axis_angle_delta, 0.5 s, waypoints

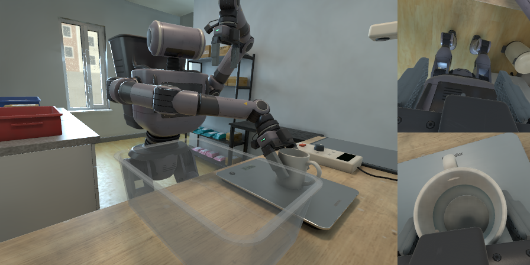R 665 9 68, 70 -7 -71, -9 -100 1, 94. L 338 50 373, 0 0 -100, 0 -100 0, 94. Camera 889 -540 292, -74 63 -23, 64 76 4

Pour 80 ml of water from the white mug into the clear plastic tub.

right position: 0.0 0.0 0.0; gripper: 7.2
